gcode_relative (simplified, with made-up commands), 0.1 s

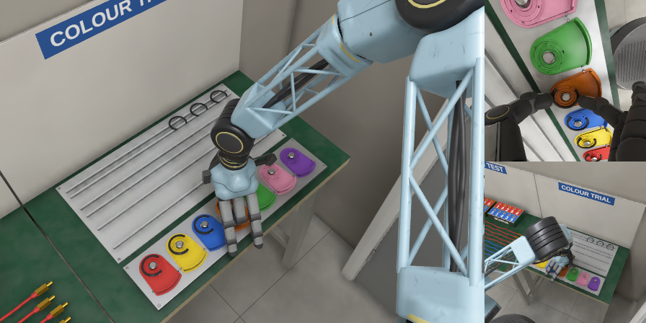R 615 -161 13, 0 4 -100, -96 27 1, 41, tips 0 -33 158, 30 119 162, 0 32 160, -30 119 162. Camera 186 172 951, 44 -38 -81, -58 -81 6

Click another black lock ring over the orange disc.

G91 G1 X0.0 Y0.1 Z-2.0 A0.0 B0.0 C0.0 S37.3
M100 (thumb) 0.0 -1.0 0.4
